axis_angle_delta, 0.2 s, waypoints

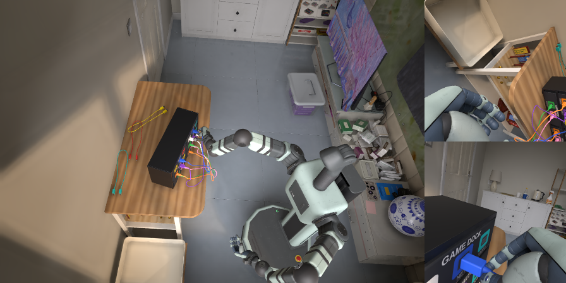R 464 -624 179, 43 -52 -74, -56 -79 23, 0, tips 11 34 103, 14 45 105, 5 38 53, -8 36 47. L 465 63 188, 3 -100 8, -50 5 86, 24, tips 12 -21 104, 18 -58 106, 3 -57 105, -10 -58 102. Base. Camera 766 369 1658, -21 -51 -83, -95 30 5

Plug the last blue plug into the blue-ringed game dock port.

right position: 1.2 -0.2 0.4; rotation: 0.02 -0.82 0.58 1.4; thumb: 0.3 1.1 -0.4; index: 0.2 -1.2 -0.5; middle: 0.0 -0.1 0.0; ring: 0.0 0.0 0.0
left position: 0.2 -0.1 -0.1; rotation: 0.31 0.95 0.05 0.1; gripper: 2.4; thumb: 0.1 0.0 0.1; index: 0.0 0.0 0.0; middle: 0.0 0.0 0.0; ring: 0.0 0.0 0.0
base: 0.0 0.0 0.0
